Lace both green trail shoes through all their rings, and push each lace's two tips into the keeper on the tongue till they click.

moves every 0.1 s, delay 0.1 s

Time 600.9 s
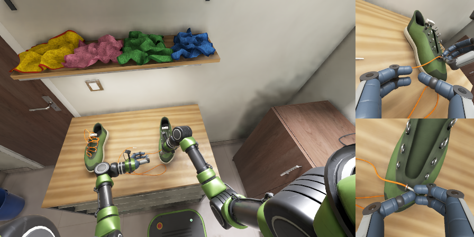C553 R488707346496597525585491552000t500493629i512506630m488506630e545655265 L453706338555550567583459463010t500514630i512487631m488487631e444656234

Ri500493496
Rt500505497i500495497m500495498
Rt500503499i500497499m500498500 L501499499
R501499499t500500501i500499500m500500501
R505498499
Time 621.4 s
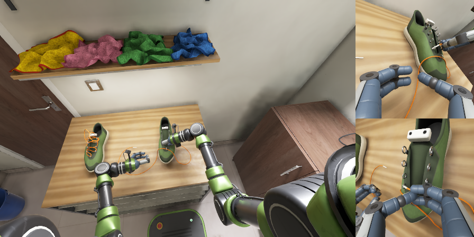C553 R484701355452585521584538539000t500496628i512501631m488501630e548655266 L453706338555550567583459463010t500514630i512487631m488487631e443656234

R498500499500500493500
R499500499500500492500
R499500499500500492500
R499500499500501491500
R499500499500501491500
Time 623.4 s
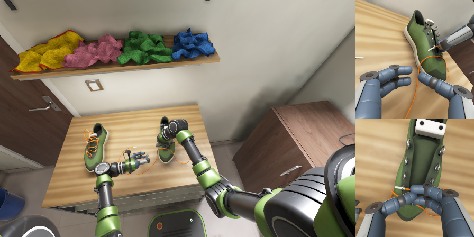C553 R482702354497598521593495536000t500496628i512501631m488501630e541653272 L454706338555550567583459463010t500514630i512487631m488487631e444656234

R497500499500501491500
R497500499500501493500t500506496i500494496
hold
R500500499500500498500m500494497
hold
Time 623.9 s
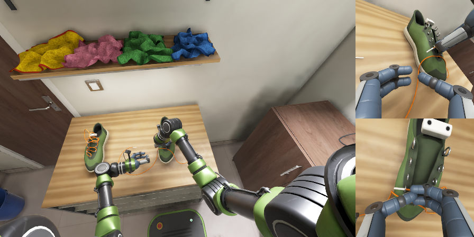C553 R481703354507598521592486536000t500496628i512501631m488501630e538652275 L454706338555550567583459463010t500514630i512487631m488487631e444656233

Rm500494496
Rt500507496
R500499499i500493496m500494496
Rt500507495
hold
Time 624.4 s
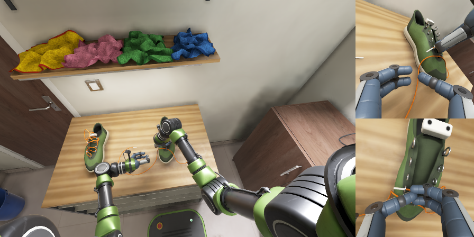C553 R480703354508598521592485536000t500496628i512501631m488501630e538652275 L454706338555550567583459463010t500514630i512487631m488487631e444656233

Rt500508495i500493495m500493496
hold
hold
Ri500492495m500493495
Rt500508494
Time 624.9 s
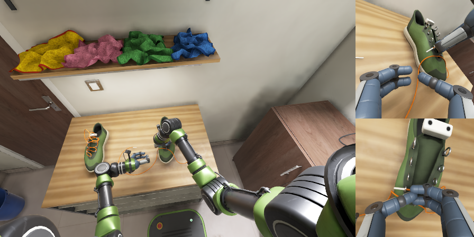C553 R480703354508598521592485536000t500496628i512501631m488500630e537652275 L454706338555550567583459463010t500514630i512487631m488487631e444656233

Rt500509494
hold
hold
hold
Rm500492495
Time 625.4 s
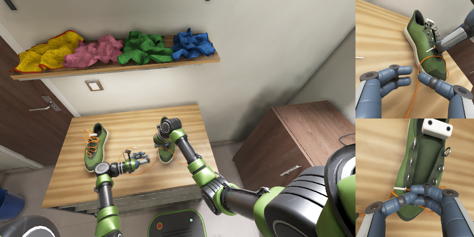C553 R480703354508598521592485536000t500496628i512501631m488500630e537652275 L454706338555550567583459463010t500514630i512487631m488487631e444656233

Rt500509493i500491494
Rt500510493
hold
hold
hold
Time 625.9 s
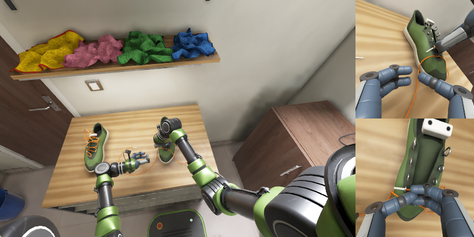C553 R480703354508598521592485536000t500496628i512501631m488500630e537652275 L454706338555550567583459463010t500514630i512487631m488487631e444656233

hold
R501499499
R502499499t500505496i500496496m500497497
R502498499t500498500i500504499m500505499
R502497499t500493501i500509500m500509500
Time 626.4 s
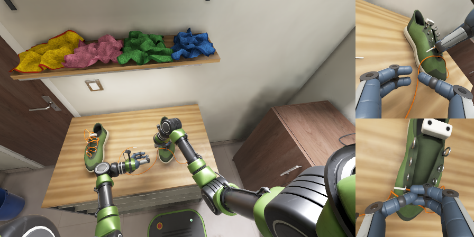C553 R481703354508598521592485536000t500496628i512501630m488501630e538652275 L454706338555550567583459463010t500514630i512487631m488487631e444656233

R502493499t500492502i500509501m500508501
R504489499t500494502i500506501m500506501 L501499500
R508486500t500498501 L506496504496501505500
R515485501 L511492510491503510500
R526487502 L519488517484505518500
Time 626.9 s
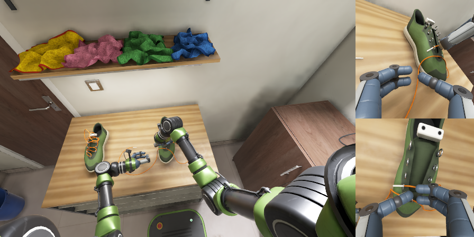C553 R482699354508598521592485536004t500489630i512510631m488510631e538652275 L454706338554553565584460463010t500514630i512487631m488487631e444656234

R537489503 L524485523478507523500
R541491503 L528483527475508526500
R538492503 L530483528475508525500
R526494502 L532488523480506520500
R515497500 L531494516486504513500
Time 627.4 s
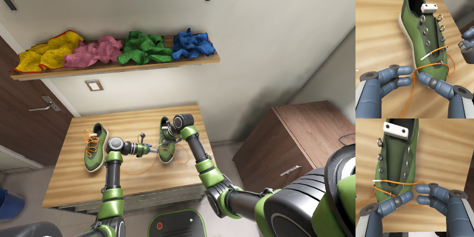C553 R495695355507598521592485536004t500489630i512510631m488510631e542653272 L464701348538584539590477464010t500514630i512487631m488487631e441656244

L522499507
L512500502497501503500
hold
hold
hold
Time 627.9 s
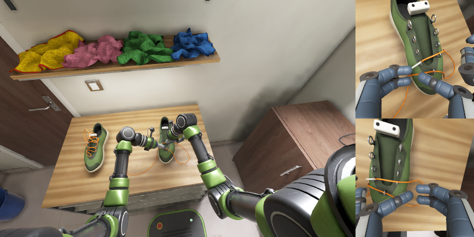C553 R498695355508598521592485536004t500489630i512510631m488510631e543653271 L471701350531590531591481464010t500514630i512487631m488487631e442654253

hold
hold
hold
hold
R500499499
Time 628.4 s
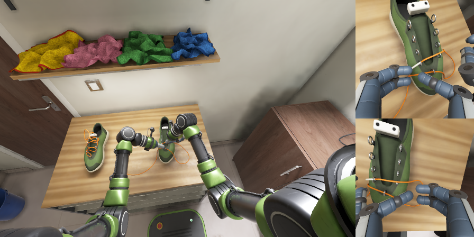C553 R498695355508598521592485536004t500489630i512510631m488510631e543653272 L471701350531590531591481463010t500514630i512487631m488487631e442654253

R501499499500500501500t500497500i500503500m500503500
R507499500503499505500 L501504501501499500500
R516499500506499512500 L502509504
R528499500511497521500 L503511504501499499500
R537501499515497530500 L504509504501499499500
R538505495520496537500 L503508502
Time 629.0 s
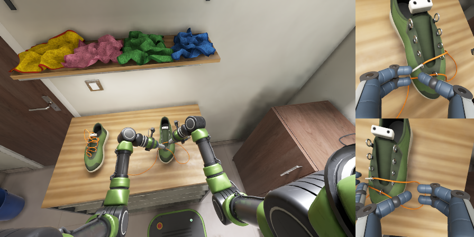C553 R503695356493596528593496537010t500486630i512513631m488513631e547654267 L471704351531590531591481464010t500514630i512487631m488487631e442654253

R534511491522496541500 L503506502
R524518485523496541500
R514523483522497539500
R506522484519498532500
R502518487515499525500
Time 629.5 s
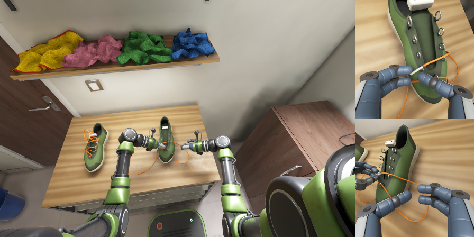C553 R512701352444566549581533547010t500486630i512513631m488513631e552656249 L472706353531589532591481464010t500514630i512487631m488487631e442654255

R501511491510500515500
hold
R500502498502500503500 L500500499
hold
hold
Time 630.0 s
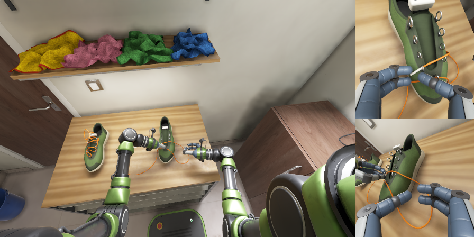C553 R513704350433550556575542552010t500486630i512513631m488513631e551656246 L472706353531589532591481464010t500514630i512487631m488487631e442654255

R500499499
hold
Lt500501500
hold
Lt500495500i500505500m500505500
L500500499t500495500
Lt500495500i500505500m500505500
Lt500495500i500506500m500505500
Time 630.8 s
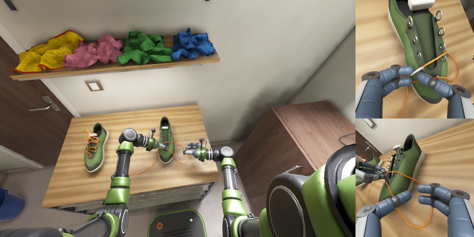C553 R513704349433550556574542552010t500486630i512513631m488513631e551656247 L472706352531589532591481464004t500511629i512490631m488490631e442654255

Lt500495500m500505500
Lt500498499i500502499m500502499
Lt500495497i500505497m500505498
Lt500491494i500508495m500507496
Lt500491494m500507496
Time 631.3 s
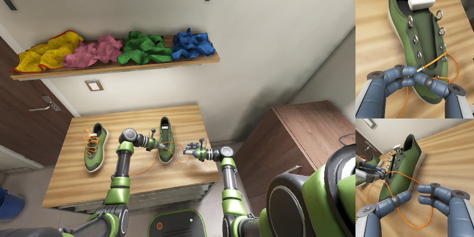C553 R513704349433550556574542552010t500486630i512513631m488513631e551656246 L472706352531589532591481465000t500506628i512495631m488495630e442654255

Lt500494496i500506496m500505497
Lt500497498i500504498m500502499
Lt500499500i500503499m500501500
hold
hold
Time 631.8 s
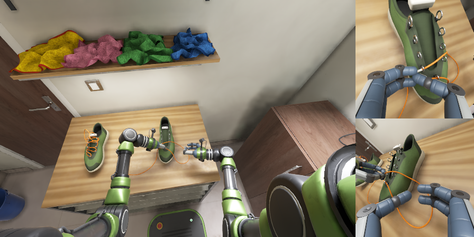C553 R513704349433550556574542552010t500486630i512513631m488513631e551656246 L472706352531589532591481464000t500504628i512496630m488497630e442654255

L498499499
L494498498
L487496496
L480495493
L475494492
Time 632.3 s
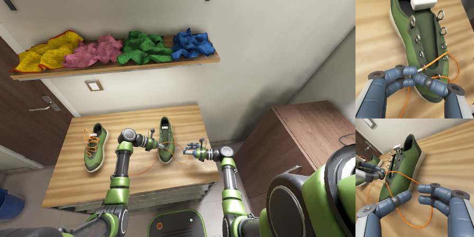C553 R513704349433550556574542552010t500486630i512513631m488513631e551656246 L470705352531589532591481465000t500505628i512496631m488497630e441654254

L474494491
L479495492
L487496494
hold
hold
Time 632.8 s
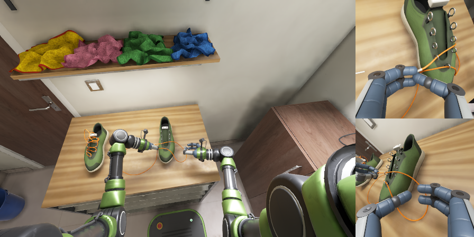C553 R513704349433550556574542552010t500486630i512513631m488513631e551656247 L461703350531589532591481464000t500505628i512496631m488497630e440654252

hold
hold
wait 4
L491501495500500503500
L481503490500500506500
L467506482500500510500
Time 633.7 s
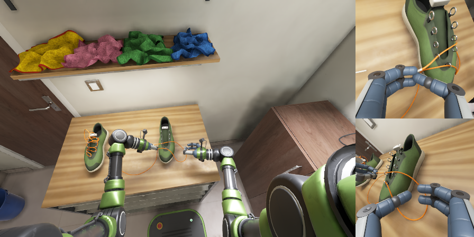C553 R513704349433550556574542552010t500486630i512513631m488513631e551656247 L460703349531590532592481464000t500505628i512496631m488497630e440654252

L455509475500501513500
L444512468499501516500
L436513464499501519500
L432514462498501520500
L429514462498501521500
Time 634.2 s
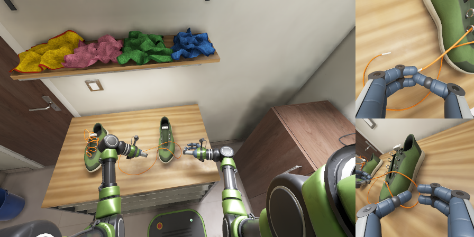C553 R513704349433550556574542552010t500486630i512513631m488513631e551656247 L442707340515594532593498464000t500505628i512496631m488497630e440655245

L429515461498501521500
L430515461497501521500
L434514463497501520500
L439512466497501518500
L450510472498501515500
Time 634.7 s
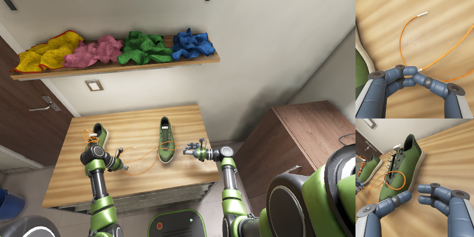C553 R513704350433550556574542552010t500486630i512513631m488513631e551656247 L413713325489595530590522462000t500505628i512496631m488497630e442656238

L462508479498501512500
L477505487499500508500
L489502493
hold
hold
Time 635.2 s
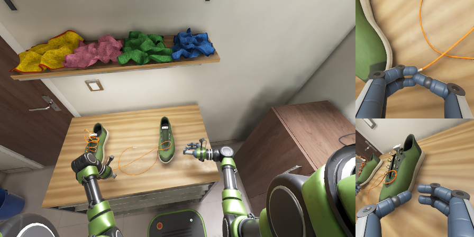C553 R513704350433550556574542552010t500486630i512513631m488513631e552656247 L398717317475593528585535461000t500505628i512496631m488497630e443656235

hold
hold
hold
hold
hold
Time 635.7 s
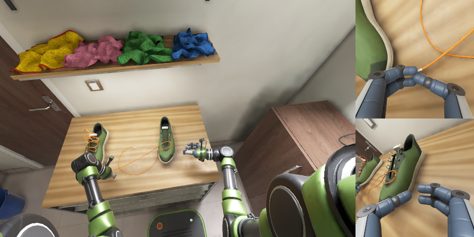C553 R513704350433550556574542552010t500486630i512513631m488513631e552656247 L398717317474593528585535461000t500505628i512496631m488497630e443656235

hold
hold
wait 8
R497497499495503498500t500501499i500499499m500499499
R494494499488506496500t500501500i500499500m500499500
R490490500480511493500i500499500
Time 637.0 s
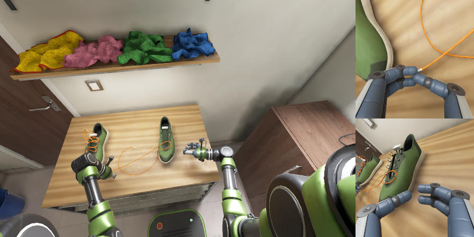C553 R512704350434551555575542551010t500486629i512513631m488513631e551656246 L398717317474593528585535461000t500505628i512496631m488497630e443656235

R487486500474516491500
R484484500471520489500
R482484500471523488500
R480486500473524487500
R477489500475525487500
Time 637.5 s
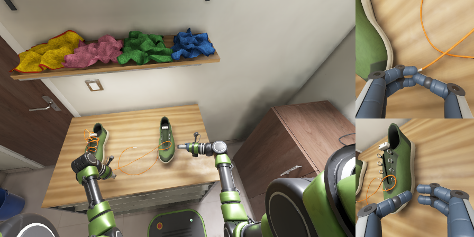C553 R508700350453576546588543518008t500487630i512512631m488512631e552656242 L398717317474593528585535461000t500505628i512496631m488497630e443656235

R474492500479525487500
R470496499481524487500
R467499499484523487500
R466502499485523487500
R467504499488521488500
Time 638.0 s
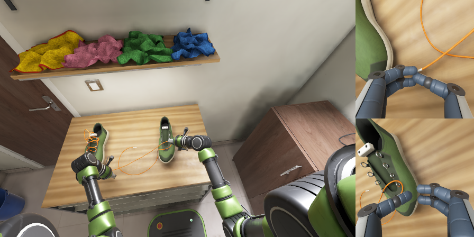C553 R498698350483594530594524476008t500487630i512512631m488512631e553656248 L398717317474593528585535461000t500505628i512496631m488497630e443656235

R472504499491518489500
R481502498494512493500
hold
hold
R500499499
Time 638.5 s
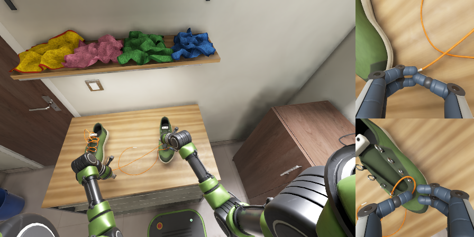C553 R488700349502598519588508454008t500487630i512512631m488512631e548656257 L398717317474593528585535461000t500505628i512496631m488497630e443656235

hold
hold
hold
hold
R501505500
R502511501
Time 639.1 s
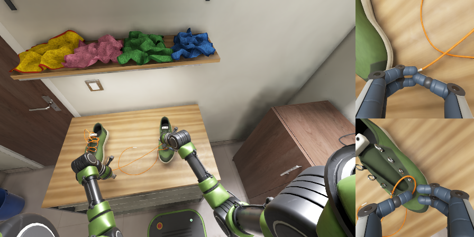C553 R488700349502598519588507453008t500487630i512512631m488512631e548656258 L398717317474593528585535461000t500505628i512496631m488497630e443656235

R502515502
R502514502
R501512502500499500500
R501509501
hold
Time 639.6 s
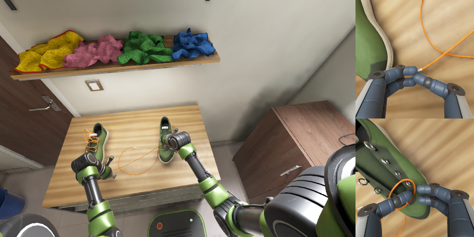C553 R488705350502598519588507453008t500487630i512512631m488512631e548656258 L398717317474593528585535461000t500505628i512496631m488497630e443656235

hold
hold
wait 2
Rt500498502
hold
Rt500503501i500495500m500495500
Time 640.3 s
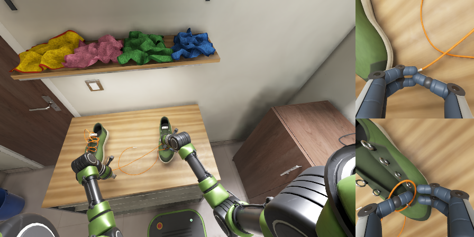C553 R488706351501598519589508454007t500488628i512512631m488512631e548656259 L398717317474593528585535461000t500505628i512496631m488497630e443656235

Rt500504501
Rt500504501i500495500m500495500
R501502499t500504501i500495500m500495500
Rt500504501i500495500m500495500
Ri500495500m500495500
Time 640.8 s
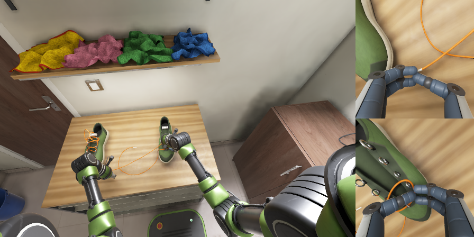C553 R488706351501598519589508454000t500494628i512506631m488506631e548656259 L398717317474593528585535461000t500505628i512496631m488497630e443656235

Rt500504501i500495500m500495500
Rt500501500i500498499m500498499
Rt500503498i500496497m500496497
Rt500506496i500494496m500494496
hold
hold
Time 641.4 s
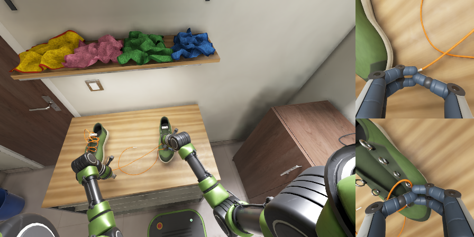C553 R488706351501598519589507454000t500496628i512504631m488503631e548656259 L398717317474593528585535461000t500505628i512496631m488497630e443656235

R501499499
R500495499
R500491500
R499488501
R499486500
R499486500
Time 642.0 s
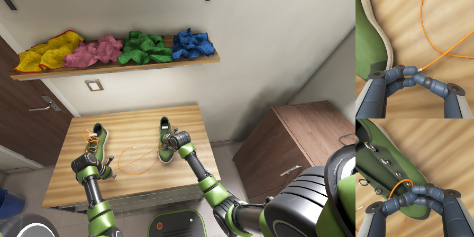C553 R488704351502598519589507454000t500496629i512503631m488503631e547656259 L398717317474593528585535461000t500505628i512496631m488497630e443656235

R499488500
Rt500505497
hold
hold
hold
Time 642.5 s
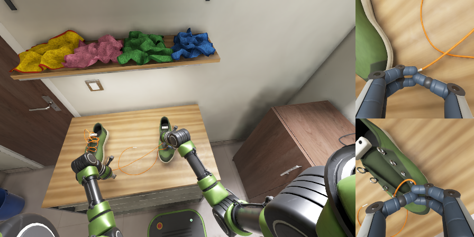C553 R487700351502598519589507454000t500497629i512503631m488503631e547655260 L398717317474593528585535461000t500505628i512496631m488497630e443656235

hold
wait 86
Rt500504497i500496497m500495497
Rt500499499i500501499m500501498
Rt500491500i500508499m500508499
Rt500488501i500511500m500511500
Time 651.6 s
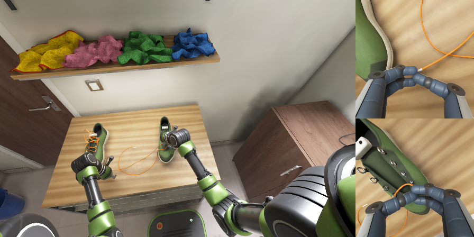C553 R487700351502598519589507454000t500496628i512503631m488504631e547655260 L398717317474593528585535461000t500505628i512496631m488497630e443656235

hold
hold
hold
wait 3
R501497499
R502491499501499501500
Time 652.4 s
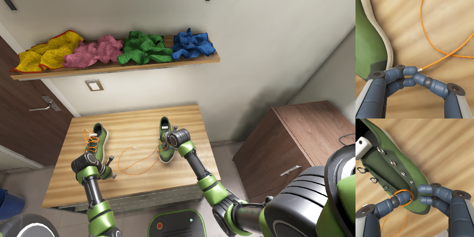C553 R487700351502598519589507454013t500484629i512514631m488514631e547655260 L398717317474593528585535461000t500505628i512496631m488497630e443656235

R505487499502496503500 L497498497
R513488500506490507500 L490496493500500502500
R522492500510483511500 L478492487501499504500
R530497501514477515500 L464488480501499506500
R535500500518473517500 L452484474502498508500
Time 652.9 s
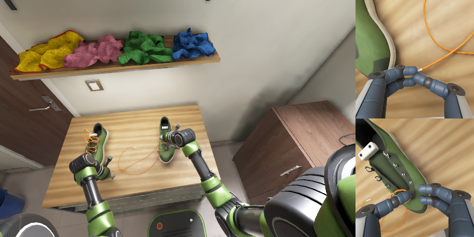C553 R490697352494597523592515463013t500484629i512514631m488514631e550656256 L395716315473592528584537461000t500505628i512496631m488497630e443656235

R536503500522471518500 L445482470502498509500
R534506500526471518500 L446483471502498509500
R532509499529472517500 L455485475501499508500
R530512498532474516500 L469490483500501506500
R528514496533476515500 L487494495497507504500
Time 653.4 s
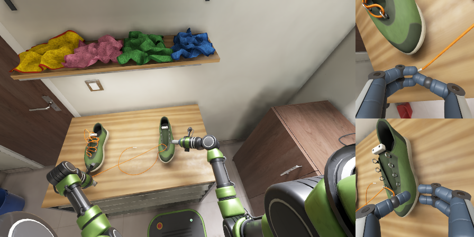C553 R503699352460582540591541509013t500484629i512514631m488514631e553656246 L374709305463588530581546464000t500505628i512496631m488497630e443656235

R525514495532479514500 L505499506494515504500
R520512495527484511500 L521502517490526506500
R515509496520489508500 L532505525488535508500
R508504498512494504500 L539506531486542510500
R504502499 L543507533485547511500
